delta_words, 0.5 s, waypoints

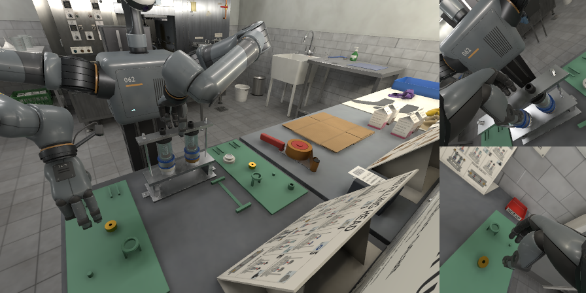R -293 397 313, 0 100 -1, 56 -1 -83, 42, tips 16 18 123, 26 76 125, 6 76 124, -13 40 67. L -125 299 561, 0 100 0, 55 1 -83, 47, tips 16 -15 124, 26 -78 125, 6 -79 125, -13 -40 66. Base. Camera 527, 2 55 84, 100 -4 0

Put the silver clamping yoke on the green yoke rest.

R away 1 tipaway 0 open 1t500500500i500500500m500500500r500500500 L down 8 tipaway 0 close 17t500492500i500510500m500509500r500500499 B500500500
